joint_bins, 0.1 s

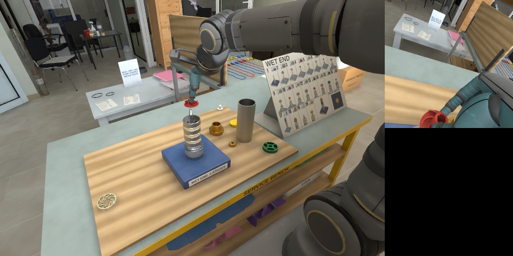R joints 9 -13 15 110 -10 44 47, 470 56 1030, 15 26 -96, 87 -49 0, 5, tips 13 26 104, 13 49 105, 6 38 53. Torso joints 429. Base. Camera 7 295 1273, 74 -37 -56, -49 -87 -7

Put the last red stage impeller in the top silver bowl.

128 128 128 128 128 128 128 0 128 128 128 128 128 128 128 128 128 128 128 128 128
